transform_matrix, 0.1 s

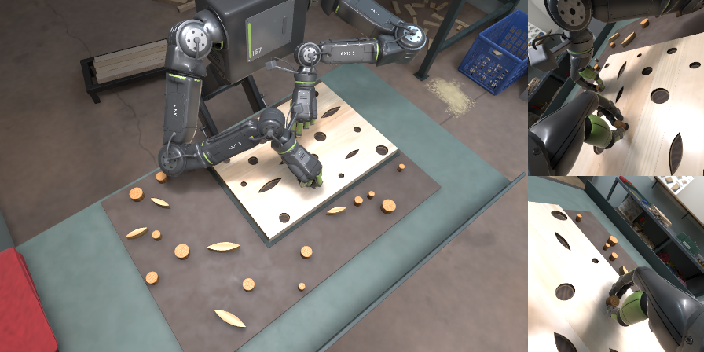R 443 -119 58, 3 4 -100, 94 34 4, 17, tips 15 31 124, 24 62 125, 6 63 125, -10 42 58, -21 41 53. L 290 -38 72, 2 -2 -100, -77 64 -3, 9, tips 15 -35 124, 24 -59 126, 6 -58 125, -10 -43 56, -22 -41 51. Base. Camera 785 -522 937, -41 30 -86, 59 81 0
right matrix: -0.344 0.939 0.030 0.443 0.939 0.343 0.036 -0.119 0.024 0.040 -0.999 0.058; gripper: 0.017; thumb: 0.015 0.031 0.124; index: 0.024 0.062 0.125; middle: 0.006 0.063 0.125; ring: -0.010 0.042 0.058; little: -0.021 0.041 0.053
left matrix: -0.640 -0.768 0.023 0.290 -0.768 0.640 -0.020 -0.038 0.000 -0.030 -1.000 0.072; gripper: 0.009; thumb: 0.015 -0.035 0.124; index: 0.024 -0.059 0.126; middle: 0.006 -0.058 0.125; ring: -0.010 -0.043 0.056; little: -0.022 -0.041 0.051
base: 0.000 0.000 0.000

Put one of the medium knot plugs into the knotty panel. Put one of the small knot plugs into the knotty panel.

right matrix: -0.343 0.939 0.030 0.444 0.939 0.342 0.035 -0.119 0.023 0.041 -0.999 0.055; gripper: 0.015; thumb: 0.015 0.032 0.124; index: 0.024 0.062 0.126; middle: 0.005 0.063 0.125; ring: -0.010 0.043 0.057; little: -0.021 0.042 0.052
left matrix: -0.640 -0.768 0.023 0.290 -0.768 0.640 -0.019 -0.038 0.000 -0.030 -1.000 0.072; gripper: 0.000; thumb: 0.015 -0.041 0.122; index: 0.023 -0.056 0.124; middle: 0.006 -0.056 0.124; ring: -0.011 -0.043 0.056; little: -0.021 -0.041 0.051
